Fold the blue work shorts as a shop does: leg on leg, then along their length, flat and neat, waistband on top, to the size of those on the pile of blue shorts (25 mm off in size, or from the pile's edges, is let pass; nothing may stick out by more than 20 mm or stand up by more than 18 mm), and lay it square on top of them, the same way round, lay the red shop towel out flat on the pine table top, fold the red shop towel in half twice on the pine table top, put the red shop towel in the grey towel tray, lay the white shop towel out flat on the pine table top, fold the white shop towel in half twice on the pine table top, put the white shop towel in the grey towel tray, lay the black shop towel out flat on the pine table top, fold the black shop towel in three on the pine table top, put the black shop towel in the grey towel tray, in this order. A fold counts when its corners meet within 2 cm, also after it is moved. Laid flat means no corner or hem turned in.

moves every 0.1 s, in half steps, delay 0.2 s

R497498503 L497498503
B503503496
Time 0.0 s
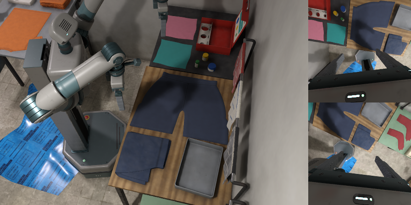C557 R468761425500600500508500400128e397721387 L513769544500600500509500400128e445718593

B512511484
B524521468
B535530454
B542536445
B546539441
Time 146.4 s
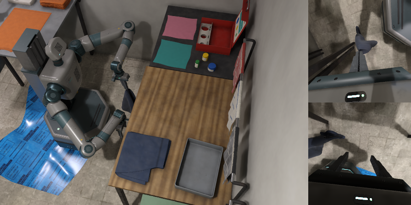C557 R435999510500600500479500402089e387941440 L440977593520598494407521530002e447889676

R500450500e500454502 L500448500e500452502
R500448500e501452504 L500448500e500450502
R500446500e501448504 L500446500e500448500
R498444500e502444502 L498442500e500444500
R498444500e502446502 L498442498e500446500
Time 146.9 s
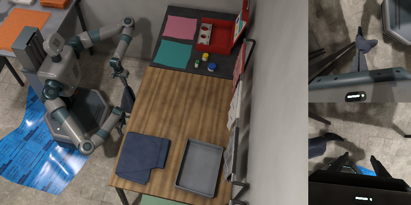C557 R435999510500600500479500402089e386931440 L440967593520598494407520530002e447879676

R498448500e502450502 L498446498e500450500
R500450500e500454502 L498450500e500452502
R500450500e500452502 L498450500e500452502
R500446500e500450502 L498446500e498448502
R498446500e500450502 L498444500e500450502
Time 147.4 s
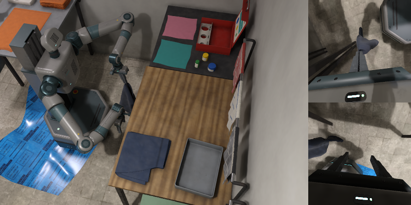C557 R435990510500600500479500402089e386920440 L440955593520598494407520530002e447869676

R498446500e502448502 L498444500e500448502
R498448500e500450502 L498446500e500450502
R498448500e502448502 L498446500e500448500
R498448500e500450502 L498446500e500450500
R498446500e502448502 L498444500e500448500
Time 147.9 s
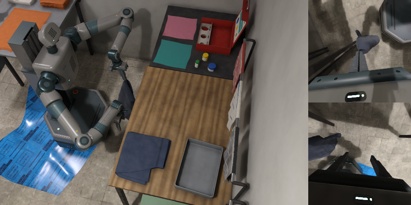C557 R435980510500600500479500402089e386910440 L440945593520598494407520530002e447858676

R500446500e500450502 L498446500e500448502
R500446500e500448502 L498446500e500448500
R500444500e500446502 L498444500e500446502
R498442500e502444502 L498442500e500444500
R498444500e502448502 L498442500e500446500
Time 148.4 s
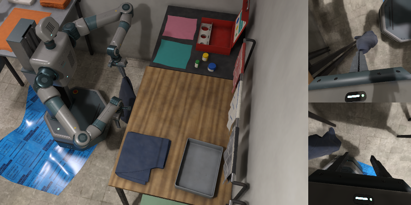C557 R435968510500600500479500402089e386899440 L440933593520598494407520530002e447847676

R498448500e502452502 L498446498e500450500
R498454498e500456502 L498452498e500454500
R498458498e501458504 L500458500e500458500
R498466500e499460504 L500464500e500464500
R500474500e501470506 L498472500e502474500
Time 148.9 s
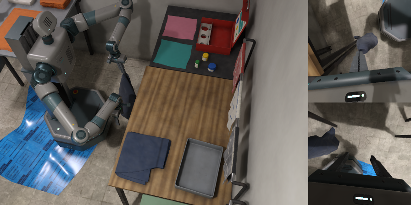C557 R435959510500600500479500402089e386889440 L440924593520598494407520530002e447837676

R498484500 L498482500e502484498
R498492500
hold
hold
hold
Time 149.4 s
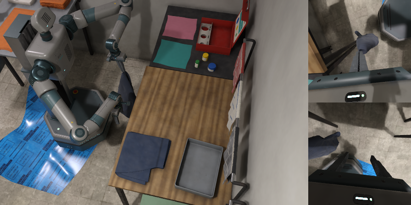C557 R435956510500600500479500402089e386884440 L440921593520598495407520530002e447833676

hold
hold
R498492500 L498492500
R498484500e504490501 L498484500e498488502
R500472500e504478501 L498470500e498474502
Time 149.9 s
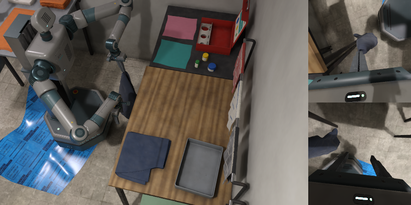C557 R435956510500600500479500402089e386884440 L440921593520598495407520530002e447833676

R500458500e502464502 L498456500e498460502
R498446500e502452502 L496444501e498450502
R498438500e502446502 L496436501e498444502
R498438500e504444501 L496436501e498442502
R500442500e502448502 L498442498e500446500
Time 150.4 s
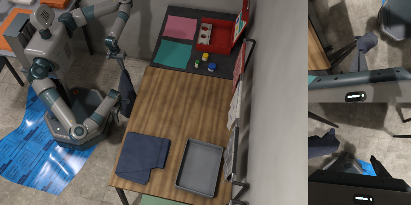C557 R435948510500600500479500402089e386877440 L440913593520598494407521530002e447825676

R498446500e503450503 L498446498e500448500
R498450500e501452504 L498450498e500450500
R498448500e503450503 L498446500e500448502
R498448500e503450503 L498446500e498450502
R498448500e502450502 L498446500e498450502
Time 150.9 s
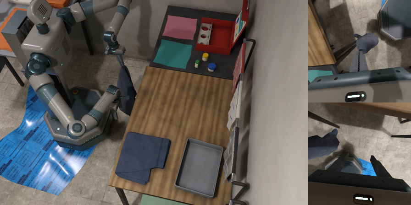C557 R435937510500600500479500402089e386866440 L440902593520598494407520530002e447814676

R498450500e502452502 L498448500e500452502
R500450500e502452502 L498450500e500452502
R500450500e501454504 L498450500e500452502
R500448500e501450504 L498448500e500450502
R498444500e501446504 L498442500e500446502
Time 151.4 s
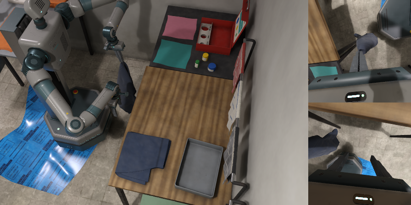C557 R435926510500600500479500402089e386856440 L440892593520598494407520530002e447804676

R498442500e502442502 L498440500e500444500
R496442501e502444502 L498440500e500444500
R498444498e502446502 L498444500e500446500
R498446498e502450502 L498446500e500448500
R498450500e503452503 L498450498e500452500
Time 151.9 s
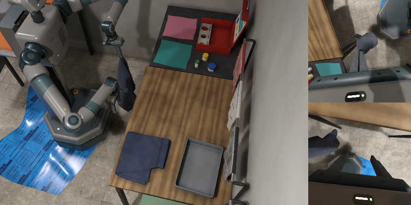C557 R435915510500600500479500402089e386845440 L440880593520598495407521530002e447793676

R498454500e501454504 L498452498e500454500
R498462500e501456506 L498460500e502460500
R498472500e501468506 L496472501e502472500
L496484501e502486498
Le500498502
